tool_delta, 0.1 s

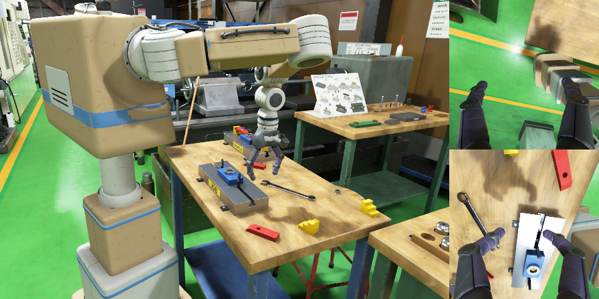R 128 404 873, -1 100 0, -86 0 -50, 66, tips 0 -42 146, 0 41 147. L -343 280 1365, 0 100 0, 67 0 -74, 126, tips 0 75 146, 0 -74 147. Base. Camera 520, 0 35 94, 100 -1 0

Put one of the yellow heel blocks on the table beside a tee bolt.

R562486500501501495499t500500500i500501500 L500501500500500500500 B500500500
